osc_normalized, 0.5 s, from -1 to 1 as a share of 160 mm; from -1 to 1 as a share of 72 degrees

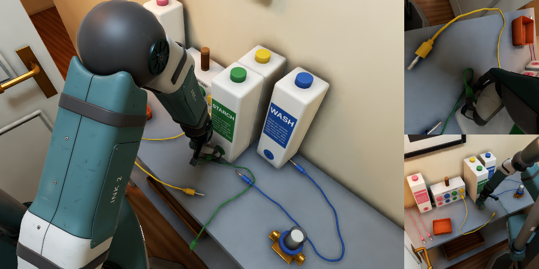R 392 338 32, 60 -22 -77, -43 72 -54, 4, tips 20 33 106, 19 58 107, 7 46 63. Base. Camera 234 -94 760, 16 58 -80, 96 -27 -1

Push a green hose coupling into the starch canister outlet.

[0.038, 0.016, 0.001, -0.004, 0.003, -0.004, 1.00, 0.001, 0.000, -0.007, 0.001, -0.006, -0.006, 0.000, 0.000, 0.000, -0.002, 0.000, 0.001]
